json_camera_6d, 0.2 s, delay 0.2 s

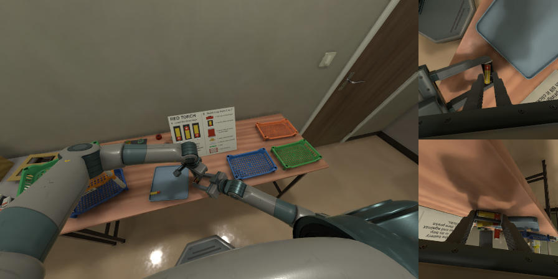R -61 232 800, -72 4 70, -52 64 -57, 62. L -63 204 773, 8 59 80, -82 -42 39, 21. Base. Camera 775, 0 -66 -75
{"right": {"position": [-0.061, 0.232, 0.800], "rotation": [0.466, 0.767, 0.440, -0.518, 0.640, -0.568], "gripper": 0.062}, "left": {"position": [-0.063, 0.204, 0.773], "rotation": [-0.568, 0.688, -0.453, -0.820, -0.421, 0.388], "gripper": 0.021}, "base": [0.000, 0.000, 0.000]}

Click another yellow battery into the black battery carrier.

{"right": {"position": [-0.061, 0.232, 0.800], "rotation": [0.466, 0.768, 0.441, -0.518, 0.640, -0.568], "gripper": 0.052}, "left": {"position": [-0.061, 0.215, 0.784], "rotation": [-0.684, 0.633, -0.362, -0.723, -0.519, 0.457], "gripper": 0.021}, "base": [0.000, 0.000, 0.000]}
